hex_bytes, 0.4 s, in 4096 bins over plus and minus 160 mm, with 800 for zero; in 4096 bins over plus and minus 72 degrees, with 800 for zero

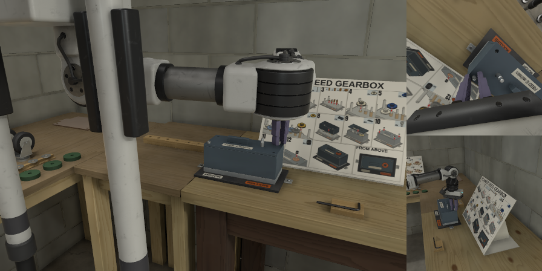R 218 289 849, 0 100 1, -90 0 -45, 17. Base. Camera 399, 0 31 95, 100 1 0

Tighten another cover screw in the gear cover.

8008017FF8087FE2C4D94800800800
